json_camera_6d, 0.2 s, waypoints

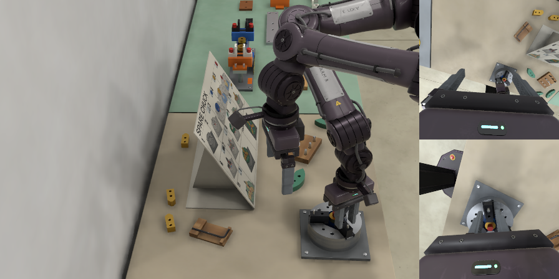R 335 200 1467, 5 79 61, -91 29 -31, 28. L 142 61 1215, 6 79 61, -16 -59 79, 110. Base. Camera 1161, -5 -79 -61
{"right": {"position": [0.335, 0.200, 1.467], "rotation": [0.421, 0.534, -0.734, -0.906, 0.293, -0.306], "gripper": 0.028}, "left": {"position": [0.142, 0.061, 1.215], "rotation": [-0.985, 0.144, -0.097, -0.164, -0.593, 0.788], "gripper": 0.110}, "base": [0.000, 0.000, 0.000]}

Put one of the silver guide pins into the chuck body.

{"right": {"position": [0.332, 0.157, 1.478], "rotation": [0.413, 0.536, -0.737, -0.909, 0.291, -0.298], "gripper": 0.023}, "left": {"position": [0.142, 0.061, 1.215], "rotation": [-0.985, 0.143, -0.098, -0.165, -0.592, 0.789], "gripper": 0.110}, "base": [0.000, 0.000, 0.000]}
